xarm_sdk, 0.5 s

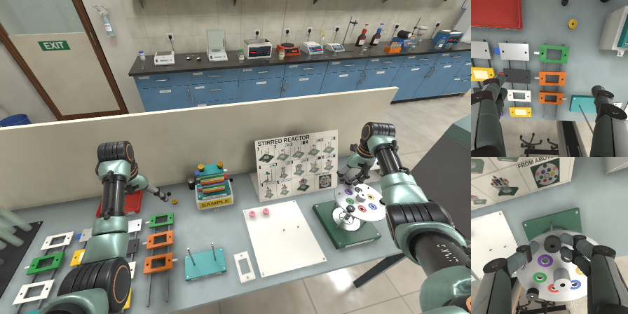R 541 -579 194, 0 0 -100, -20 -98 0, 31, tips 0 -25 146, 12 24 146, -12 24 146. L 603 217 203, 0 0 -100, 0 -100 0, 126, tips 0 75 145, 12 -74 147, -12 -74 147. Base. Head -12 42. Camera 137 -20 795, 72 -16 -67, -21 -98 0
right.set_servo_cartesian([540.8, -579.0, 194.0, -179.8, -0.1, -11.4])
right.set_gripper_position(210)
right.move_thumb(0.0, -24.5, 145.6)
right.move_index(11.5, 23.8, 146.3)
right.move_middle(-11.5, 23.6, 146.4)
left.set_servo_cartesian([603.2, 217.3, 202.6, 179.9, -0.2, 0.0])
left.set_gripper_position(850)
left.move_thumb(0.0, 75.1, 145.4)
left.move_index(11.5, -74.1, 146.5)
left.move_middle(-11.5, -74.1, 146.5)
base.move(0.0, 0.0, 0.0)
head.move(-12.4, 42.2)

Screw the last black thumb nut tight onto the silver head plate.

right.set_servo_cartesian([538.7, -580.1, 193.8, -179.7, 0.0, 55.0])
right.set_gripper_position(211)
right.move_thumb(0.0, -24.9, 145.6)
right.move_index(11.5, 24.3, 146.6)
right.move_middle(-11.5, 23.7, 146.4)
left.set_servo_cartesian([602.8, 217.7, 202.7, 179.9, -0.2, 0.0])
